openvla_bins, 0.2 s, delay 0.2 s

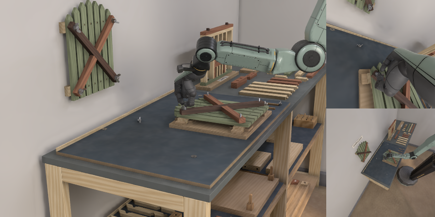R 83 -9 1699, 3 96 29, -43 -25 87, 2, tips 22 40 128, 24 72 130, 8 51 83, -13 49 74. Base. Camera 580, -2 -96 -29

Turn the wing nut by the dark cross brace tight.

128 126 128 126 83 114 11 128 128 128 128 128 128 128 128 128 128 128 128 128 128 128
